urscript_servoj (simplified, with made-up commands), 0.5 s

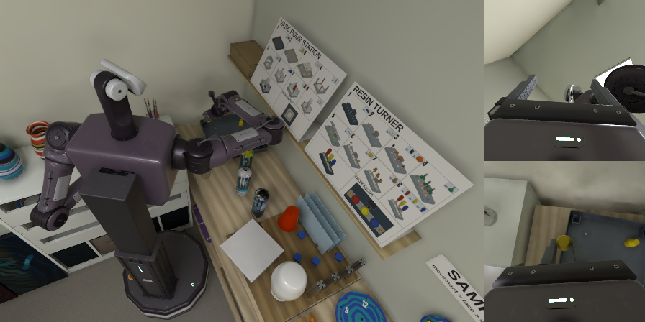R joints 89 57 -99 103 -46 -3 -90, 573 -164 173, 41 39 -83, 69 -72 0, 29. L joints -43 12 -12 136 6 89 98, 231 184 429, 0 0 100, -95 32 0, 110. Torso joints 823. Base. Camera -500 -368 1174, 63 0 -78, 11 -99 9
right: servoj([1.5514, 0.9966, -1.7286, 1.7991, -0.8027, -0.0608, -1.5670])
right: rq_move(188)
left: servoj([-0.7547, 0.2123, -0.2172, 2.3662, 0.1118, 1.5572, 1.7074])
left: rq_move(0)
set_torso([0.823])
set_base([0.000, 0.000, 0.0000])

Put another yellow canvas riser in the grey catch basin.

right: servoj([1.4019, 0.7703, -1.8217, 1.3353, -0.5896, 0.0668, -1.7350])
right: rq_move(255)
left: servoj([-0.7578, 0.2154, -0.2178, 2.3707, 0.1121, 1.5576, 1.7053])
set_torso([0.822])
set_base([0.000, 0.000, -0.0002])
